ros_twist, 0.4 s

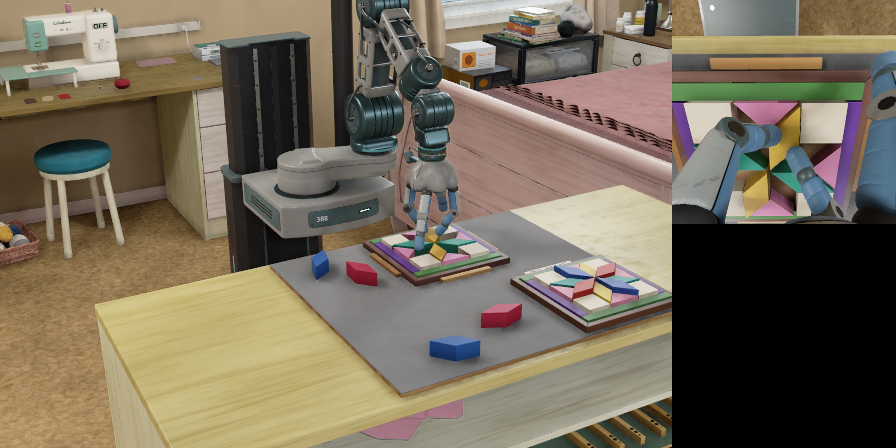R 371 155 54, 0 0 -100, 71 70 0, 14, tips 0 -16 158, 111 0 148, 0 17 158, -112 0 148. Base. Camera 1927 -815 825, -83 40 -38, 44 90 -3

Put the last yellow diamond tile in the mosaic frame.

twist: {linear: {x: 0.000, y: 0.000, z: 0.000}, angular: {x: 0.00, y: 0.00, z: 0.00}}
gripper: {position: 0.021}
thumb: {thumb_x: 0.000, thumb_y: -0.021, thumb_z: 0.005}
index: {index_x: 0.027, index_y: 0.000, index_z: -0.022}
middle: {middle_x: 0.000, middle_y: 0.023, middle_z: 0.007}
ring: {ring_x: -0.032, ring_y: 0.000, ring_z: -0.025}
cmd_vel: {linear: {x: 0.000, y: 0.000}, angular: {z: 0.000}}
